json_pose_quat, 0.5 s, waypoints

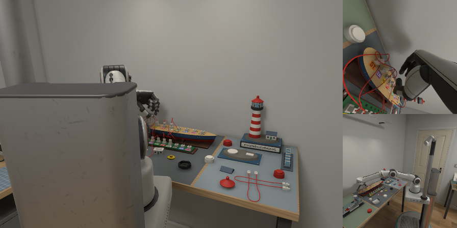R 827 58 120, -23 -68 -69, 93 -35 5, 6, tips 25 47 155, 25 87 157, 9 61 106, -14 57 94, -31 56 84. Base. Camera -491 -192 534, 95 11 -29, 11 -99 -2
{"arm": {"position": [0.827, 0.058, 0.120], "rotation": [0.239, 0.763, 0.515, -0.309], "gripper": 0.006, "thumb": [0.025, 0.047, 0.155], "index": [0.025, 0.087, 0.157], "middle": [0.009, 0.061, 0.106], "ring": [-0.014, 0.057, 0.094], "little": [-0.031, 0.056, 0.084]}, "base": [0.000, 0.000, 0.000]}

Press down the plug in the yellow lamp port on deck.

{"arm": {"position": [0.825, 0.052, 0.100], "rotation": [0.240, 0.762, 0.516, -0.308], "gripper": 0.005, "index": [0.025, 0.086, 0.156], "middle": [0.009, 0.062, 0.106], "ring": [-0.014, 0.057, 0.093], "little": [-0.030, 0.056, 0.084]}}
